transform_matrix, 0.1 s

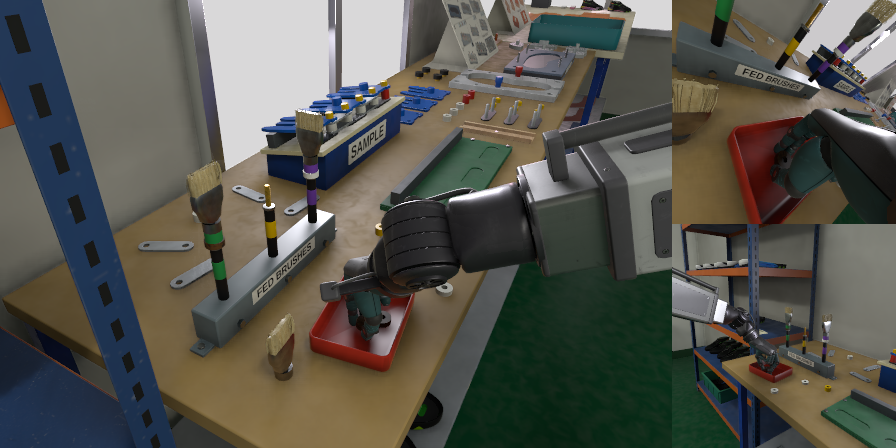R 588 95 19, 0 0 -100, 71 -71 0, 16, tips 15 31 121, 24 61 122, 7 65 123, -8 28 65, -17 30 57. Camera 382 533 480, 42 -74 -53, -87 -49 0
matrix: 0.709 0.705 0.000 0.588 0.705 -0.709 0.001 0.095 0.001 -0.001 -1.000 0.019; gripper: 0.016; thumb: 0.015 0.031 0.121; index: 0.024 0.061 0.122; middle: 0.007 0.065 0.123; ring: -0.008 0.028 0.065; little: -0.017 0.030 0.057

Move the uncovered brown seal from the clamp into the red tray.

matrix: 0.709 0.705 -0.001 0.588 0.705 -0.709 0.001 0.095 0.001 -0.001 -1.000 0.019; gripper: 0.017; little: -0.018 0.030 0.057
